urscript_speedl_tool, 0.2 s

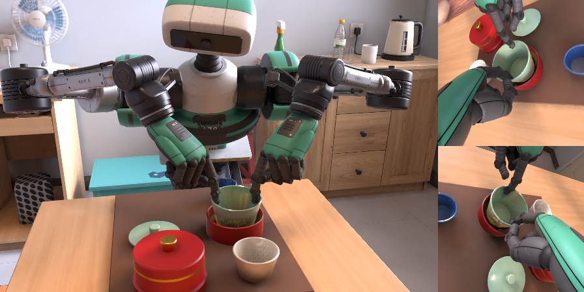R -66 349 688, -15 99 8, 89 16 -43, 0, tips 33 79 94, 28 109 122, 5 40 64, -10 37 58, -22 37 54. L 117 354 717, 11 99 10, 72 -15 67, 0, tips 33 -78 95, 28 -106 122, 5 -40 64, -10 -37 59, -22 -37 54. Base. Camera 1194, 0 36 93, 100 0 0

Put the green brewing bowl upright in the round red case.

speedl(in_tool([0.005, 0.004, 0.021, 0.00, 0.00, 0.00]), a=5) # right
rq_move(255) # right
set_thumb([0.000, 0.000, 0.000]) # right
set_index([0.000, 0.000, 0.000]) # right
set_middle([0.000, 0.000, 0.000]) # right
set_ring([0.000, 0.000, 0.000]) # right
set_little([0.000, 0.000, 0.000]) # right
speedl(in_tool([0.001, -0.007, 0.020, 0.00, 0.00, 0.00]), a=5) # left
rq_move(255) # left
set_thumb([0.000, 0.000, 0.000]) # left
set_index([0.000, 0.000, 0.000]) # left
set_middle([0.000, 0.000, 0.000]) # left
set_ring([0.000, 0.000, 0.000]) # left
set_little([0.000, 0.000, 0.000]) # left
set_base([0.000, 0.000, 0.00])
